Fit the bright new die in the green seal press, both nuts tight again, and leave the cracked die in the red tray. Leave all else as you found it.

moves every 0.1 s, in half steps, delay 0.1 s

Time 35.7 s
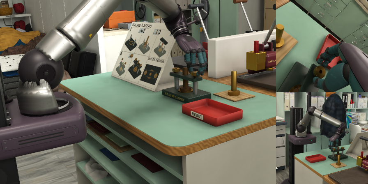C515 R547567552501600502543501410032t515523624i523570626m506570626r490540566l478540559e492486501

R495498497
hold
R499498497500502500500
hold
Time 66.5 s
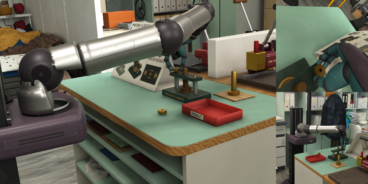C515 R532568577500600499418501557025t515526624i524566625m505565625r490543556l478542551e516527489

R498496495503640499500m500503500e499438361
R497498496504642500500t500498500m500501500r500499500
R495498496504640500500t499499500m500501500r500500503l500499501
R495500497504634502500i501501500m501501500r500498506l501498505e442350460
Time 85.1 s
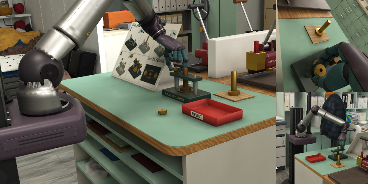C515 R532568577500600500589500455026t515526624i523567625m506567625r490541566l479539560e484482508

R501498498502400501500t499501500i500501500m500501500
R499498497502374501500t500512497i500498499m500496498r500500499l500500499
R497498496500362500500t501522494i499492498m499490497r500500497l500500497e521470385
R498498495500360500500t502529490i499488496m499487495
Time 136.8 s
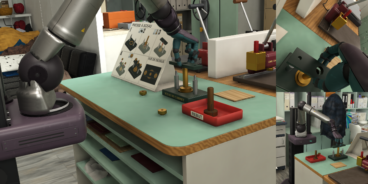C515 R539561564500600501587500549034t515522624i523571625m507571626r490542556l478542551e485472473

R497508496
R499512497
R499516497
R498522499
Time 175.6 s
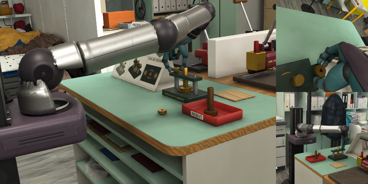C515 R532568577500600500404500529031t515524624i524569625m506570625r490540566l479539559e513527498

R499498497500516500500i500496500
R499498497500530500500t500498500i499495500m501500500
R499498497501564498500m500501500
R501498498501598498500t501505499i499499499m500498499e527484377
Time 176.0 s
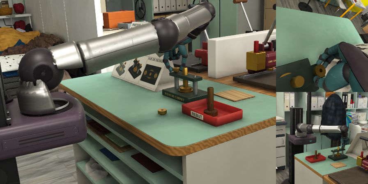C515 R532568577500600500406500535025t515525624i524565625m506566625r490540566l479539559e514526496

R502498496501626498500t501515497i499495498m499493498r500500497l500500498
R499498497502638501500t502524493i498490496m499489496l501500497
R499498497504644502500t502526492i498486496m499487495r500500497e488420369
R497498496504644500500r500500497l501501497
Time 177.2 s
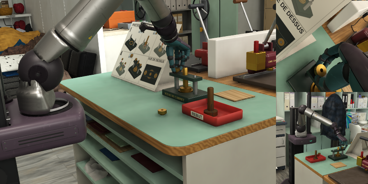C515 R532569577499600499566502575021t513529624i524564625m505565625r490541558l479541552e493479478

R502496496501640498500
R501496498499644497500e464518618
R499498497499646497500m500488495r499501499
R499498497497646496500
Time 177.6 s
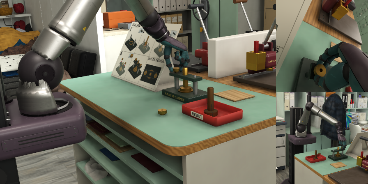C515 R532569577498600501599502514021t515528624i524564625m505564625r490542557l478541551e482474495

R497498496497634496500e503568606
R496498498496596498500
hold
hold
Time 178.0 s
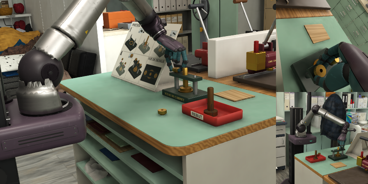C515 R532569577500600501585501447021t514527624i523563625m505564625r490542556l478542551e482483511

hold
R497498496
hold
hold
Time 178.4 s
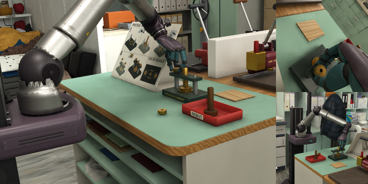C515 R532569577500600500579500439021t514528624i523564625m505564625r490542556l478542551e482485513

R497494496500492500500t503524492i498489496m500490496
R497492496500480500500t501511497i499495498m500495498
R499492497500444500500t500499500i500501500m500501500
R499492497500406500500t499497500i500502500m500502500
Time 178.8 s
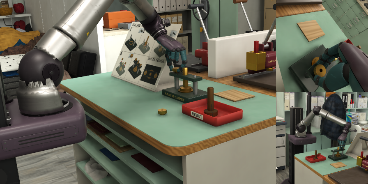C515 R532569577500600500581500441022t515528624i523564625m505564625r490542556l478542551e482484512

R499492497500376500500t499495500i500503500m500504500e498442403
R497496496500360500500i500503500e507448390
R497498496500354500500
R496500498502354501500t500501500i500501500m500501500r500498502l500499502
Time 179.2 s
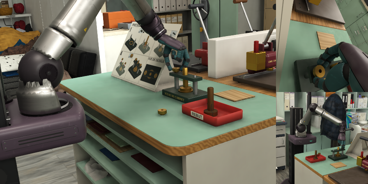C515 R532568577499600499600501492030t514523624i523568625m505568625r490542556l478542551e481476500

R495498497503360499500t500501500i500501500m501501500r500498506l500499503e556508382
R496498498503368499500l501497504
R499496497504374500500l501499505
R501496498504378500500r500500502e623618382
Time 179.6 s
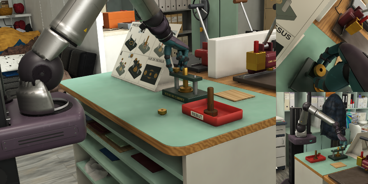C515 R532568577499600498579502562031t514523624i523569625m506569625r490540561l478540554e488475483

R504492497504378500500r500500502l500501503
R504492497504378500500r500500502l500500502
R504492497504374502500r500500502e603684459
R502494496503366504500r500500502e581678507
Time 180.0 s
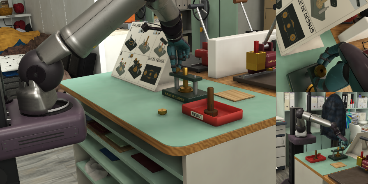C515 R532568577501600497526502597031t514523624i523569625m506569625r490540564l478540558e506494468

R502498496503360504500
R500502496503354504500
R497504496503352504500
R496504498501352503500e490566665
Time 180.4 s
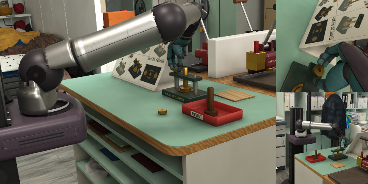C515 R532568577502600498457502590031t514523624i523569625m506569625r490540566l478539559e516518471

R496504500500362504500
R494502499500400504500
R493500496498440504500
hold
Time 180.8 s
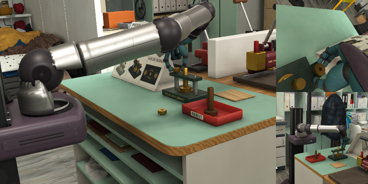C515 R532568577501600501408501539031t514523624i523570625m506569625r490540566l478539559e514526494

hold
hold
hold
R499500497500502500500t501504500i500496500m500495500
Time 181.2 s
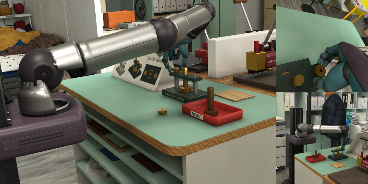C515 R532568577500600500404500529031t514523624i523570625m506569625r490540566l478539559e513526498

R499500497500506500500
R499500497500516500500t500504500i500495500m500495500
R499498497500532500500t500498500i500495500m500499500
R499498497500566500500t500501500i500499500e524496414
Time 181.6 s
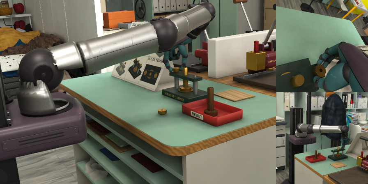C515 R532569577500600500405500531026t515525624i524566625m506566626r490540566l478539559e513526498

R501498498501600498500t501511498i499496499m500494498r500500499l501500499
R502498496501626498500t502521494i499491497m499490496r500500497l501500497
R499496497503638499500t503526491i498487495m499487494e506444351
R497496496504644500500r500500497
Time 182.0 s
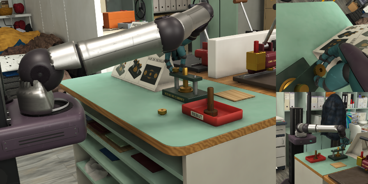C515 R532569577501600498426502567023t515528624i524565626m506565625r490540564l479539558e517524483

R497496496504646500500i497485495m500486494r500500497l501501498
R497496496504640500500t502525492m500487495l501501498e444356441
R496496498504632500500r500500497l500500498
R496498498504624500500r500501497l500500498
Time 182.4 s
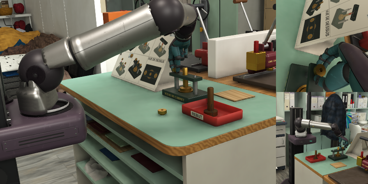C515 R532569577501600498492503600021t515528624i524564625m506564625r490540561l479540555e513508466

R497498496503622499500
R497498496503622499500t504526491i498487496r500501498l500501498e369354603
R500496496503622499500
R500496496502626496500
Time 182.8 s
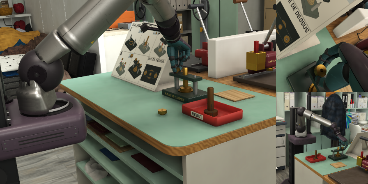C515 R532569577499600498554502584021t512528624i524563625m506564625r490541558l479540553e497483474

R500496496502634496500t507525491r500501499l500501499e418462618
R500496496500640496500
R499496497500644496500
R499496497499646497500r500501499
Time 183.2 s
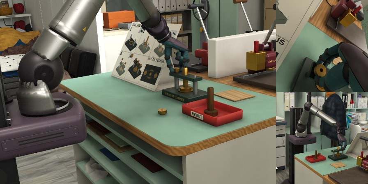C515 R532569577498600500595502531021t514528624i524564625m506564625r490542557l478542551e483474491

R498496499497648496500e495562618
R498496499496632498500
R496496498496592498500
hold
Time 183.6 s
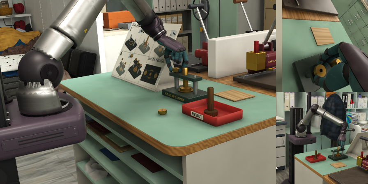C515 R532569577499600501590501457021t514527624i524563625m506563625r490543556l478542551e481481508

hold
hold
hold
hold
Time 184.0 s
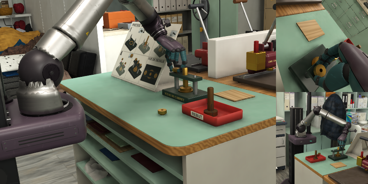C515 R532569577500600500579500439021t515528624i524564625m506563625r490543556l478542551e481484513

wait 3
R498494499
hold
hold
R499492497500494500500t503522493i498489496m499489496
R499490497500480500500t501509498i499495499m500495499
R499490497500444500500t500499500i500501500m500501500
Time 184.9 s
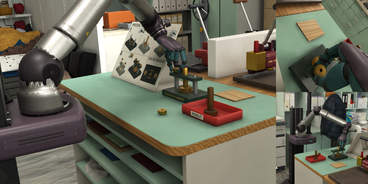C515 R532569577500600500580500440022t515528624i524564625m506564626r490543556l478542551e481484513

R499490497502406501500t500497500i500502500m501503500e496448427
R499492497502376501500t500496500i500504500m500504499e499440402
R497496496500360500500m500503499e507448390
R495500496500354500500t500498500i500503500
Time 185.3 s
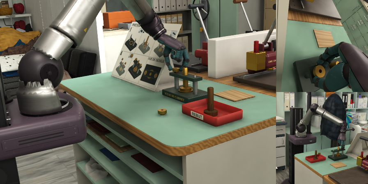C515 R532568577499600500598501482029t515524624i524568626m506568625r490543556l478542551e480478505

R495500497500354500500r500499502l500499501
R495500496502360501500t500501500m500501500r500499504l501498503e557508383
R497498496503368499500t500501500l501498506
R499498497504374500500r500499506e610580376
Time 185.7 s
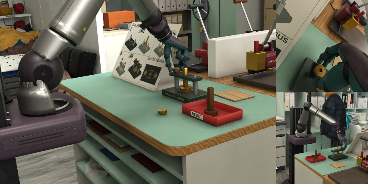C515 R531568577498600498584502555032t515523624i524570626m506570625r490541559l478540553e484474488

R501496498504376500500
R502494496504376500500r500499505l500500502
R504492495504376500500r500500502l500500502e624680420
R503492495504372502500r500500502
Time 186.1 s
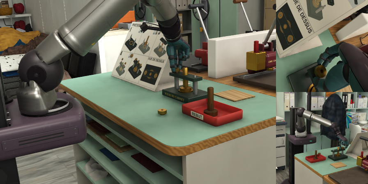C515 R531568577500600497533502594031t515524624i524570626m506570625r490540565l479540558e501487471

R503496495503366504500
R502500496503358504500
R499504497503354504500e534624599
R496504498502352505500
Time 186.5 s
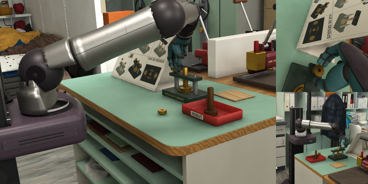C515 R532567577502600498464502593031t515524624i524570626m506570625r490540566l479540559e515513468

R495506497500352504500
R495504497500364504500
R493502496500402504500
hold
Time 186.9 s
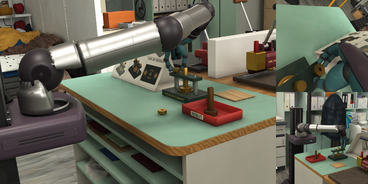C515 R532568577501600500410501544031t515524624i524570626m506570625r490540566l479540559e516525489

R495498496497476501500
hold
hold
hold
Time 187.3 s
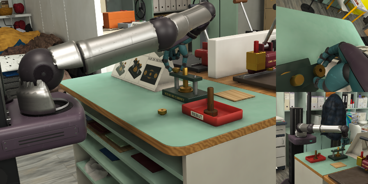C515 R532568577500600500404500529031t515524624i524570626m506570625r490540566l479540559e513526498

R497500496500502500500t500504500i500494500m500495500
R499500497500506500500
R499500497500516500500t500504500i500494500m500495500e508508479
R499498497500530500500t500499500i500499500m500495500
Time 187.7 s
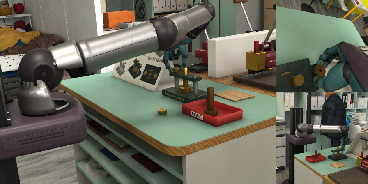C515 R532568577500600500405500530026t515525624i524566626m506566625r490540566l479540559e513525498

R499498497500558500500t501509498i499494498m500496498r500500499
R500498496500586500500t502520494i498490496m500492496r500500497l500500498
R500498496503610499500t504528490i498486495m500489494e522472364
R497498496503622499500t504526491r500500497l501500497
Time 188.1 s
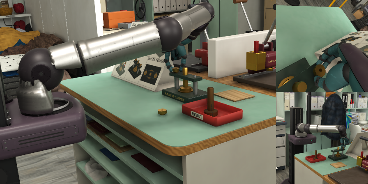C515 R532569577501600499418501557022t514527624i524564625m506564625r490540564l478540558e516525489

R497496496503626499500m499489496r500500497e497442374
R497496496504626502500l501501498
R497498496504626502500r500500497l500501498
R496498498504626500500
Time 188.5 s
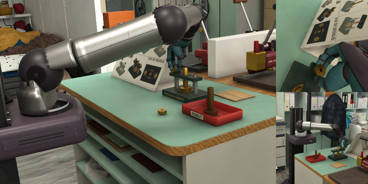C515 R532569577500600498470502595021t514528624i525564625m506564625r490540561l479540555e516517470

R496498498503624499500i497486496r500500497l500500498e419334502
R496498498503616499500
R499496497503586499500r499501498l500501498
R499496497
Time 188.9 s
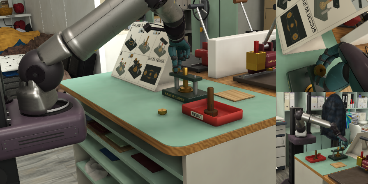C515 R532569577499600499533502594021t513528624i524564625m505564625r491540558l479540553e506495467

hold
Rt507525491m500488495r500501499l500501499
hold
hold
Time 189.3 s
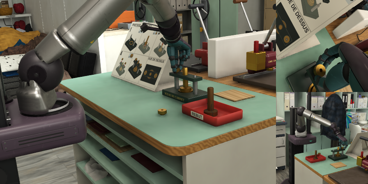C515 R532569577500600500547501589021t514528624i524564626m505564625r490542557l478542552e499485471

R496500498500536500500m500489495r500501499e462460537
R496500498500570500500
R496498498500600500500
R498496499501610498500e406440605
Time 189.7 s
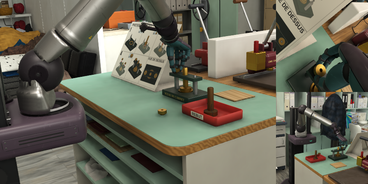C515 R532569577499600499563501578021t514528624i524564626m506564625r490542556l478542551e495481475

R499496497501590498500
R499496497502558496500
R499496497
R499496497499512497500
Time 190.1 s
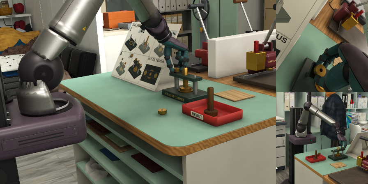C515 R532569577499600500590500544021t514528623i524564626m506565625r490543556l478542551e484473488

hold
hold
hold
R499496497500520500500
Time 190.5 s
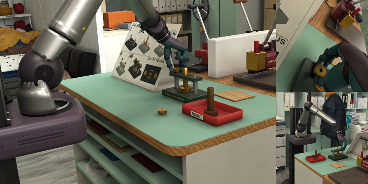C515 R532569577500600500591500541021t514528623i524564626m506565625r490543556l478542551e482473490

R499496497500538500500
R499496497500552500500
R499496497500552500500
R499496497500540500500
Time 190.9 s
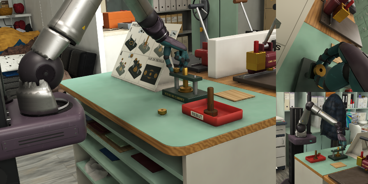C515 R532569577500600500597500524021t514528624i524564626m506565625r490543556l478542551e481473493

hold
hold
hold
Rt507524492i497485495
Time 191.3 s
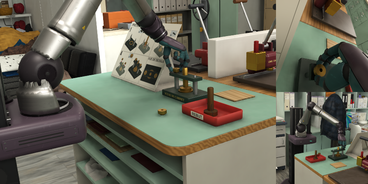C515 R532569577500600500599500511021t514528623i524564626m506565625r490543556l478542551e480474497

hold
R499496497500504500500
R499498497500520500500
R499498497500538500500
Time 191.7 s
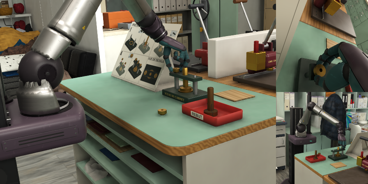C515 R532569577500600500599500510021t514528624i524564626m506564625r490543556l478542551e480474497

R499498497500550500500
R499496497500552500500
R499496497500538500500
R497496496500524500500
